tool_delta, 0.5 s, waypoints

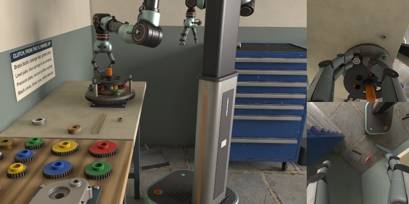R 228 228 1838, 0 100 0, -67 0 -74, 126, tips 0 -75 146, 12 74 147, -12 74 147. L -245 315 1407, -3 100 -1, 100 3 5, 22, tips 0 20 146, 12 -19 146, -12 -19 146. Base. Camera 455, 0 32 95, 100 -1 0

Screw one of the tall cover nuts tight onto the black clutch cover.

R499500500500500500500t500500500i500500500m500500500 L502498500499496365498t500498500i500502500m500501500 B500500500
